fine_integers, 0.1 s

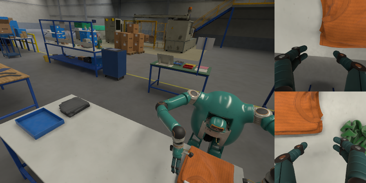R 571 -167 165, 9 18 -98, 100 -1 9, 70, tips 0 -44 146, 12 43 147, -12 43 147. L 577 174 161, 9 -18 -98, -100 -1 -9, 69, tips 0 44 145, 12 -43 146, -12 -43 146. Base. Camera 1145 -145 909, -78 -44 -45, -52 85 5
57084,-16676,16495,-21620,-21688,-2972,6968,0,-4398,14552,1151,4274,14712,-1152,4286,14687,57699,17428,16106,21650,-21681,3009,6945,0,4393,14513,1152,-4266,14647,-1152,-4257,14623,0,0,0

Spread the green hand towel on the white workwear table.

57084,-16876,16394,-21621,-21688,-2972,7023,0,-4425,14552,1152,4308,14712,-1151,4321,14688,57726,17263,16100,21656,-21693,2980,7004,0,4422,14514,1152,-4299,14648,-1151,-4293,14625,279,-1749,-161
